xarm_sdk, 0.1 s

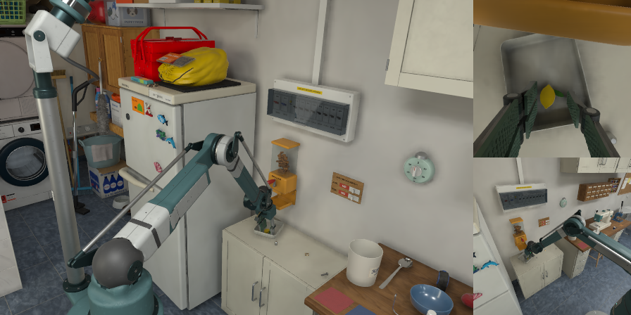R 1102 393 656, 32 13 -94, 17 -98 -7, 54. Camera -298 -848 1845, 63 69 -37, 75 -67 3
arm.set_servo_cartesian([1102.4, 392.5, 656.2, -175.4, -19.3, 8.2])
arm.set_gripper_position(281)

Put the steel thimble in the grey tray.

arm.set_servo_cartesian([1101.5, 391.8, 661.2, -175.1, -20.2, 7.6])
